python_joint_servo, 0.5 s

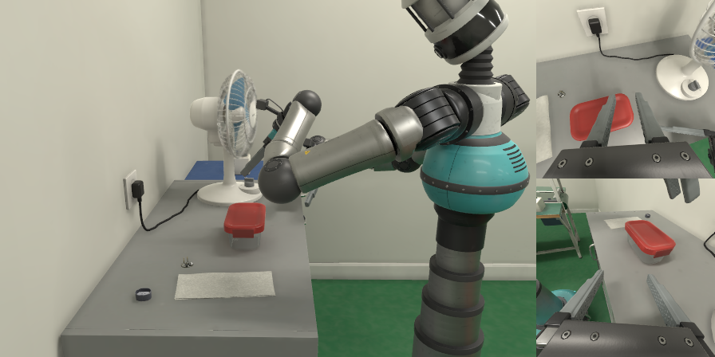R joints 47 2 -30 55 -95 92 -84, 431 103 59, -32 82 -47, 93 36 0, 80. L joints 52 46 -45 125 -150 111 81, 465 234 170, 60 31 -74, 54 -83 9, 36. Torso joints 251. Camera -401 978 498, 69 -65 -30, -69 -73 -1
right.servo_j([0.821, 0.043, -0.522, 0.952, -1.658, 1.605, -1.461])
right.gripper.move(0.080)
left.servo_j([0.912, 0.801, -0.792, 2.181, -2.610, 1.940, 1.422])
left.gripper.move(0.036)
torso.move(0.251)

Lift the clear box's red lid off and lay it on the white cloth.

right.servo_j([0.826, 0.040, -0.526, 0.937, -1.664, 1.601, -1.468])
left.servo_j([1.173, 0.705, -1.168, 1.994, -2.414, 2.000, 1.770])
